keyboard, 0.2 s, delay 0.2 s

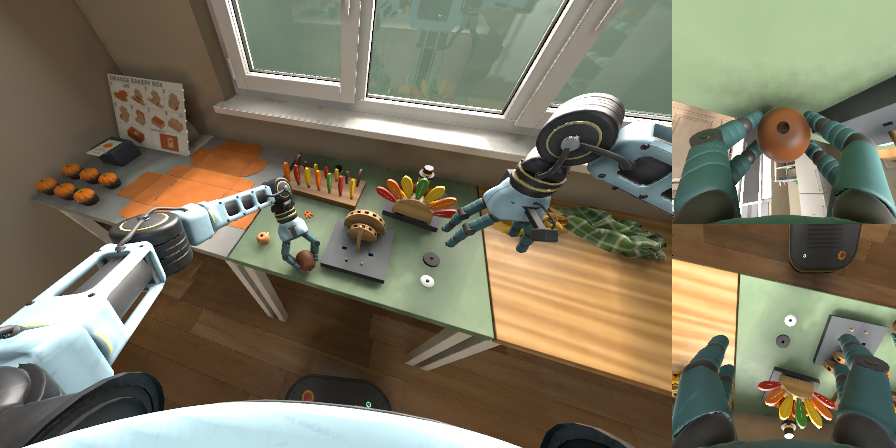R 292 361 257, 0 100 0, -100 0 9, 112, tips 19 -66 131, 19 66 131, -19 66 131, -19 -66 131. L -96 602 345, 32 80 -50, 90 -9 43, 40, tips 19 27 130, 19 -29 131, -19 -29 131, -19 29 131. Base. Camera 637, 0 78 63, 100 0 0

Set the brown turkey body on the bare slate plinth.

L> d22 r30 w4 i11 e4 j5 x15
